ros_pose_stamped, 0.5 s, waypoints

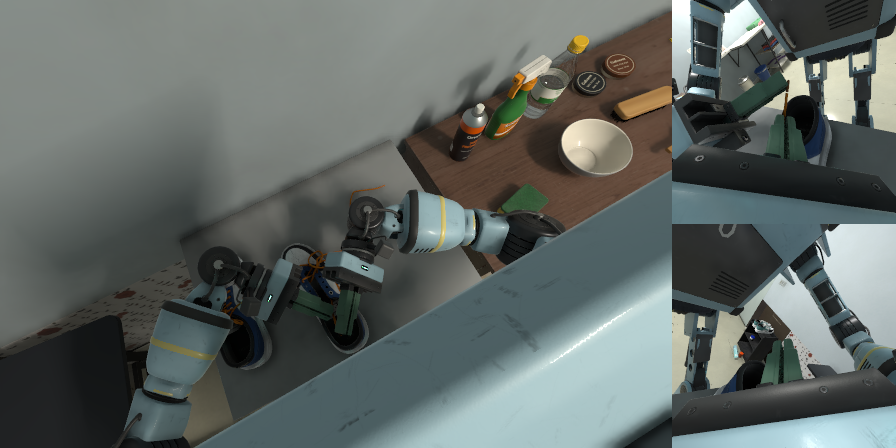R 351 -6 160, -67 74 3, 50 43 75, 3. L 397 7 130, -78 -50 -38, -20 77 -60, 3. Base. Camera 307 -37 744, 33 -11 -94, -59 -80 -11
right_pose: {position: {x: 0.3509, y: -0.0057, z: 0.1600}, orientation: {x: 0.003, y: -0.698, z: -0.535, w: 0.476}}
right_gripper: {position: 0.0027}
left_pose: {position: {x: 0.3967, y: 0.0073, z: 0.1296}, orientation: {x: -0.058, y: -0.827, z: 0.332, w: 0.450}}
left_gripper: {position: 0.0029}
base: {forward: 0.0000, left: 0.0000, turn_left: 0.000}

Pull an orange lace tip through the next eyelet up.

right_pose: {position: {x: 0.3501, y: -0.0053, z: 0.1604}, orientation: {x: 0.004, y: -0.698, z: -0.535, w: 0.477}}
right_gripper: {position: 0.0157}
left_pose: {position: {x: 0.3975, y: 0.0069, z: 0.1289}, orientation: {x: -0.056, y: -0.827, z: 0.331, w: 0.450}}
left_gripper: {position: 0.0060}
base: {forward: -0.0002, left: -0.0003, turn_left: -0.001}
